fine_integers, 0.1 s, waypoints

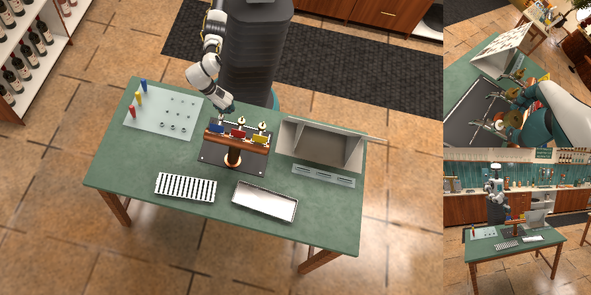R 621 -249 287, 0 0 -100, 37 93 0, 24, tips 15 26 124, 23 65 126, 6 65 125, -10 42 56, -22 41 51. Base. Camera 1432 -407 1552, -45 10 -89, 10 99 6
62081,-24940,28744,5941,30841,-3,2431,1490,2557,12387,2344,6490,12557,586,6486,12493,-1004,4238,5614,-2172,4129,5122,0,0,0

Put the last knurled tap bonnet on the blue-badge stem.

62010,-25010,28555,6025,30820,-28,931,1672,4190,11985,2278,5637,12268,582,5870,12277,-1056,4196,5666,-2082,4009,5241,4,4,3
